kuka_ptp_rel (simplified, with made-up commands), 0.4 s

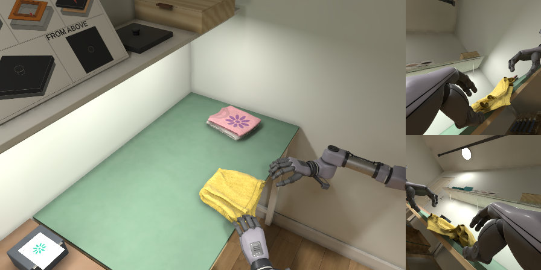R joints 0 13 92 113 -44 -96, 528 -130 37, 62 61 -49, 35 34 87, 44, tips 15 18 124, 23 76 125, 5 77 125, -13 77 122, -34 78 109. L joints 1 13 91 113 -45 -96, 530 129 36, 61 -62 -48, -34 34 -87, 45, tips 15 -17 124, 23 -77 125, 5 -77 125, -13 -77 122, -34 -78 109. Torso joints 494. Base. Camera 326 779 938, 40 -68 -61, -86 -51 1

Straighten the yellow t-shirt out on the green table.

R: PTP_REL {A1 0.21, A2 -0.04, A3 -1.80, A4 2.52, A5 -0.50, A6 -2.66}
R: GRIP(44.1)
L: PTP_REL {A1 0.49, A2 0.10, A3 -2.14, A4 2.65, A5 -1.25, A6 -3.03}
L: GRIP(44.3)
